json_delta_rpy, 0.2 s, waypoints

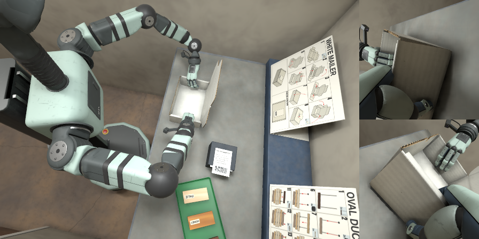R 479 -51 832, 2 4 -100, 39 92 4, 17, tips 14 33 101, 18 62 105, 4 63 105, -10 66 102. L 568 168 834, 32 -27 -91, 54 84 -6, 3, tips 14 -34 103, 22 -51 105, 4 -49 105, -11 -48 102. Base. Camera 347 -388 1744, 11 37 -92, 99 -16 5

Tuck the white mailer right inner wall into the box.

{"right": {"position": {"x": -0.2, "y": -1.7, "z": -1.2}, "rotation": {"roll": -0.2, "pitch": 0.1, "yaw": -0.1}, "grip": 0.00, "thumb": {"thumb_x": 1.0, "thumb_y": 12.5, "thumb_z": -4.5}, "index": {"index_x": 0.0, "index_y": -16.0, "index_z": -3.0}, "middle": {"middle_x": 0.0, "middle_y": -10.5, "middle_z": -2.0}, "ring": {"ring_x": 0.0, "ring_y": -3.6, "ring_z": 0.0}}, "left": {"position": {"x": 0.4, "y": 2.7, "z": -2.8}, "rotation": {"roll": 0.4, "pitch": 0.1, "yaw": 0.6}, "grip": 0.00, "thumb": {"thumb_x": 0.2, "thumb_y": -24.8, "thumb_z": -13.1}, "index": {"index_x": -4.6, "index_y": 16.9, "index_z": -7.5}, "middle": {"middle_x": 1.0, "middle_y": 11.1, "middle_z": -5.1}, "ring": {"ring_x": 0.5, "ring_y": 3.1, "ring_z": -1.0}}, "base": {"forward": -0.1, "left": 0.1, "turn_left": 0.0}}
